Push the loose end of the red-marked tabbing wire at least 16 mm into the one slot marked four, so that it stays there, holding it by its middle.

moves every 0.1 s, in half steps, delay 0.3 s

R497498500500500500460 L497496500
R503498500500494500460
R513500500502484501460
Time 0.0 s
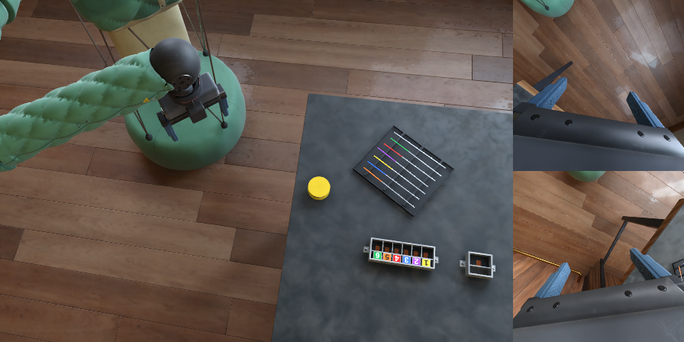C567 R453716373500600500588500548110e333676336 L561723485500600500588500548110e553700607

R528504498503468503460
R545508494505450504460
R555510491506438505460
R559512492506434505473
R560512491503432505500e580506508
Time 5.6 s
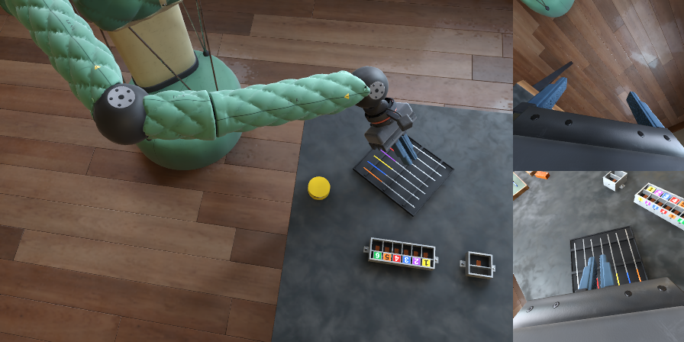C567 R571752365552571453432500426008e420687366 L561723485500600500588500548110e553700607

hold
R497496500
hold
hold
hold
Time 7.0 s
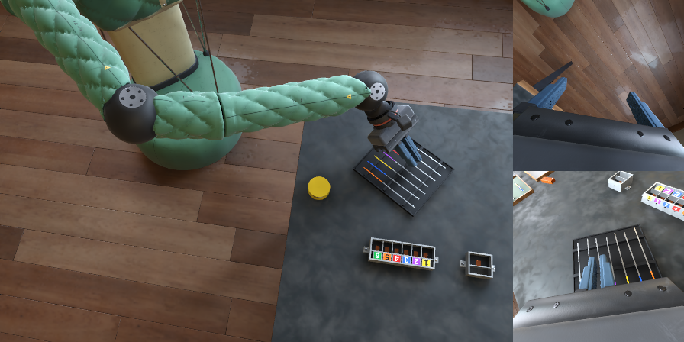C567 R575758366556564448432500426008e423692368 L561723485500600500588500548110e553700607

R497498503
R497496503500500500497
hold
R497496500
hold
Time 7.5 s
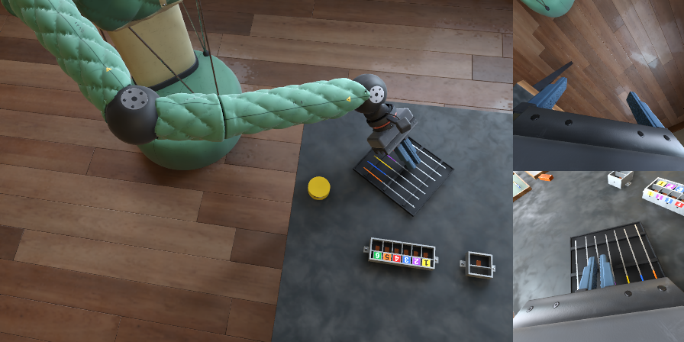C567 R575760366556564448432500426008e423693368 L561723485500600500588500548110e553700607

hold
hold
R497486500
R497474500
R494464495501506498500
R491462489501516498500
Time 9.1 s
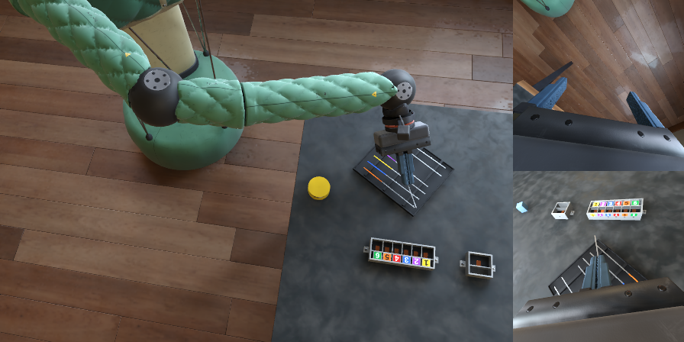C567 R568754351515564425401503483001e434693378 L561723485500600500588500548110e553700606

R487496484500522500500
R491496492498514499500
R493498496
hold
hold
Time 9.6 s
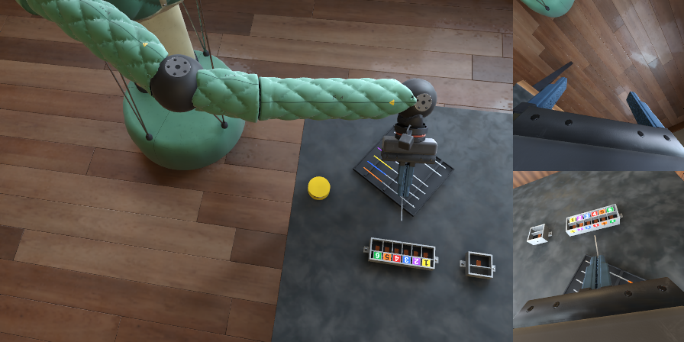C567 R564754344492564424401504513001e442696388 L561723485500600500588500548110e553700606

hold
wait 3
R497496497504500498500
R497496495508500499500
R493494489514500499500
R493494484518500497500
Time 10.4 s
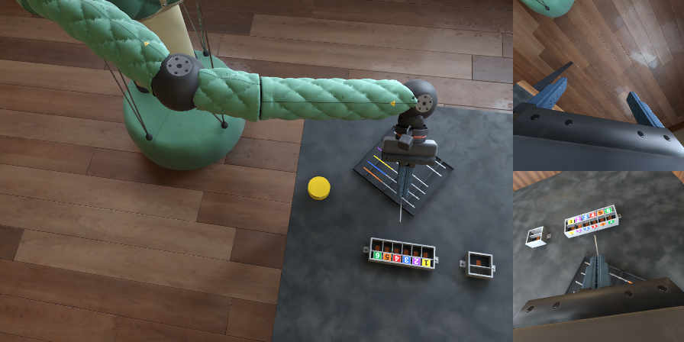C567 R564754344492564423401505515001e443697389 L561723485500600500588500548110e553700607

R493494478524500494500
R493496481525498495500
R491496479527498496500
R493496481524500497500
R494494482521500497500
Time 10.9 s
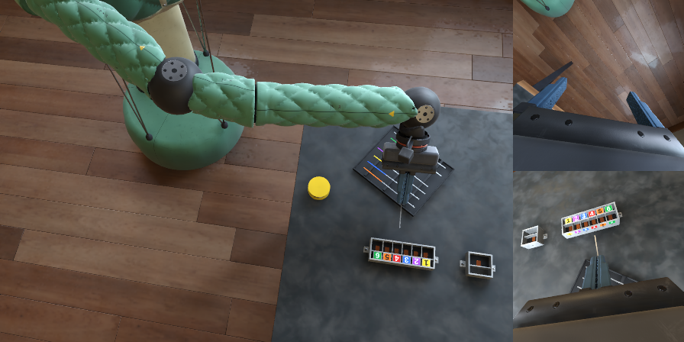C567 R563754340493575434401505515001e441696386 L561723485500600500588500548110e553700606

R495494488515498497500
R492496491510500498500
R494496495507500498500
hold
hold
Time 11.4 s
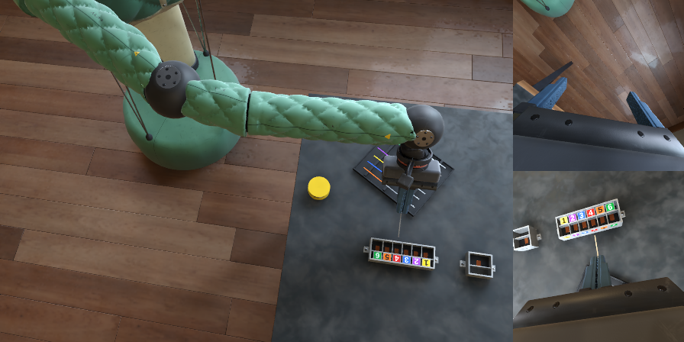C567 R563754335496587451401504515001e439697384 L561723485500600500588500548110e553700607

R496496502
hold
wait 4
R496496499
R494496495
R492496494
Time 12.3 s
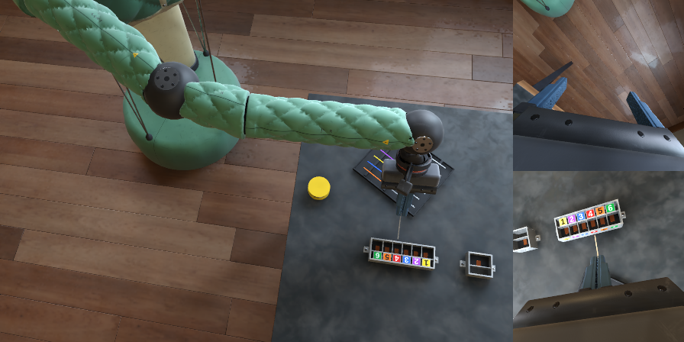C567 R562754334497588453401504515001e439697384 L561723485500600500588500548110e553700607

R492496494
R495498493
R497500495497500500500
R495504496490500502500
R494508498483500501500
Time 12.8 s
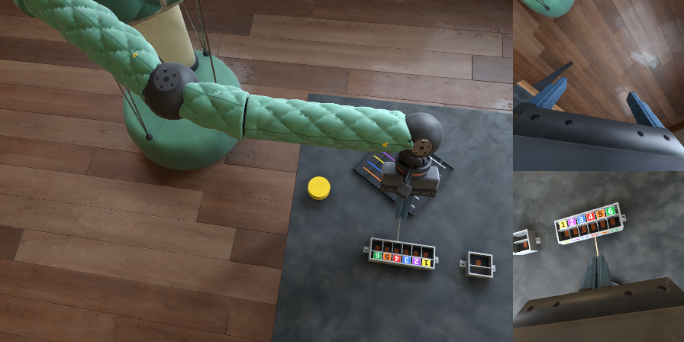C567 R562754332497588453401504515001e439697384 L561723485500600500588500548110e553700607

R495510496476502503500
R494512492473502504500
R495510493473500504500
R493508489476500503500
R495504493485500503500
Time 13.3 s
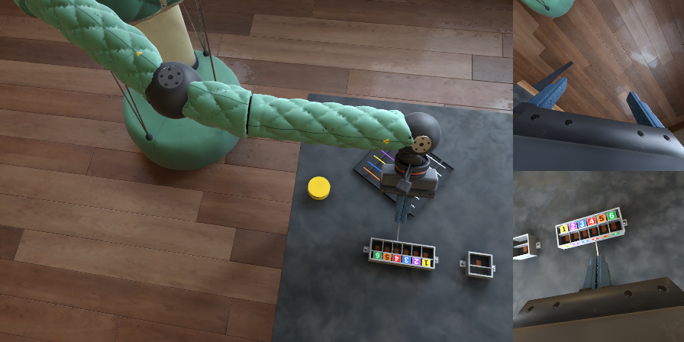C567 R562757330494581441401504516001e440698385 L561723485500600500588500548110e553700607

R495500493492500501500
hold
R494498500
hold
hold
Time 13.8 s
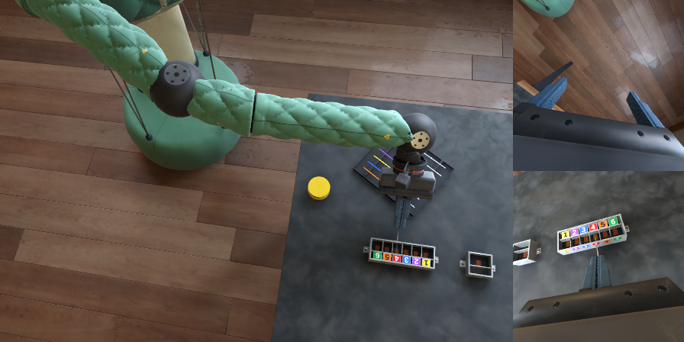C567 R561759327492571430401504515001e441700387 L561723485500600500588500548110e553700607

R496496502500500500511
hold
hold
R496496502
R496494502
R496486502e523498528
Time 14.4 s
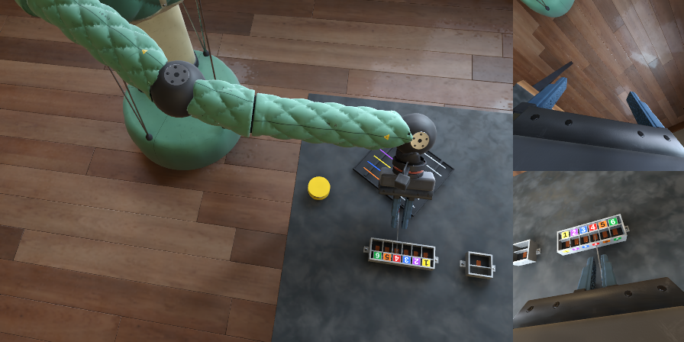C567 R561759327492571430401504515012e441700387 L561723485500600500588500548110e553700607

R496476502500500500512
R496460507
R497446513500500500528
R497438519
R499438523500502500510
R500448521
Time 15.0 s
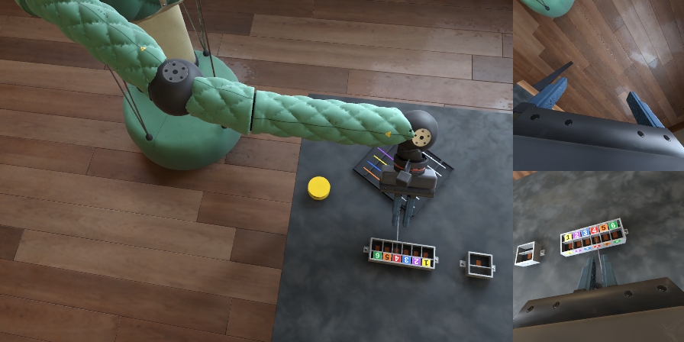C567 R561756328492571430401504515012e441697386 L561723485500600500588500548110e553700607

R500462521
R497480513
hold
hold
hold
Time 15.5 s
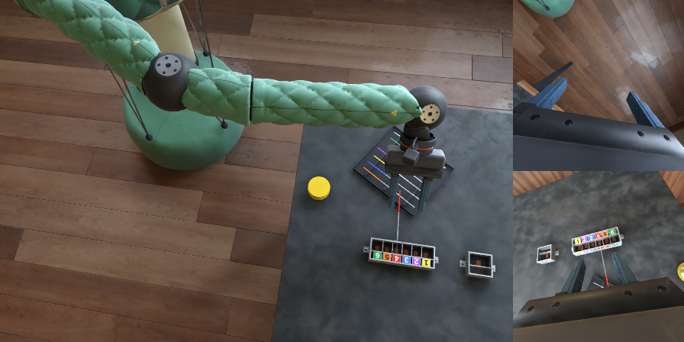C567 R562741333492570430401504516050e440690385 L561723485500600500588500548110e553700607

hold
hold
hold
hold
hold
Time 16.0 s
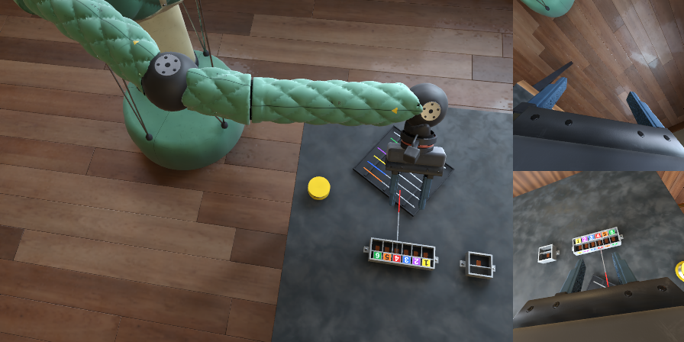C567 R562741334491570430401504516050e440690385 L561723485500600500588500548110e553700607

hold
hold
hold
hold
hold
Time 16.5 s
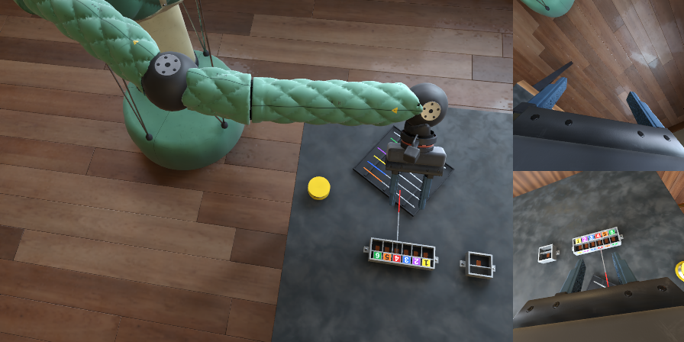C567 R562741334492570430401504516050e440690385 L561723485500600500588500548110e553700607

done
